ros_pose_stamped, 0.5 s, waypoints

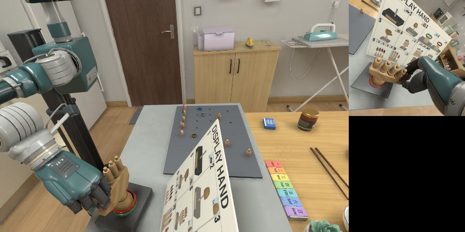R 305 -603 154, 1 1 -100, 89 -45 1, 9, tips 15 34 124, 24 58 125, 7 58 125, -10 43 56, -22 42 51. Base. Camera 498 -838 513, -1 83 -55, 100 -5 -9
pose: {position: {x: 0.3051, y: -0.6030, z: 0.1536}, orientation: {x: -0.853, y: -0.522, z: -0.007, w: 0.001}}
gripper: {position: 0.0094}
thumb: {thumb_x: 0.0149, thumb_y: 0.0336, thumb_z: 0.1237}
index: {index_x: 0.0237, index_y: 0.0578, index_z: 0.1252}
middle: {middle_x: 0.0066, middle_y: 0.0581, middle_z: 0.1249}
ring: {ring_x: -0.0105, ring_y: 0.0429, ring_z: 0.0558}
little: {little_x: -0.0222, little_y: 0.0422, little_z: 0.0508}
base: {forward: 0.0000, left: 0.0000, turn_left: 0.000}

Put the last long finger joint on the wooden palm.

pose: {position: {x: 0.3049, y: -0.6016, z: 0.1456}, orientation: {x: -0.853, y: -0.522, z: -0.012, w: 0.002}}
gripper: {position: 0.0000}
thumb: {thumb_x: 0.0157, thumb_y: 0.0419, thumb_z: 0.1215}
index: {index_x: 0.0224, index_y: 0.0518, index_z: 0.1232}
middle: {middle_x: 0.0063, middle_y: 0.0545, middle_z: 0.1235}
ring: {ring_x: -0.0102, ring_y: 0.0423, ring_z: 0.0560}
little: {little_x: -0.0218, little_y: 0.0422, little_z: 0.0507}
base: {forward: -0.0001, left: 0.0002, turn_left: 0.000}
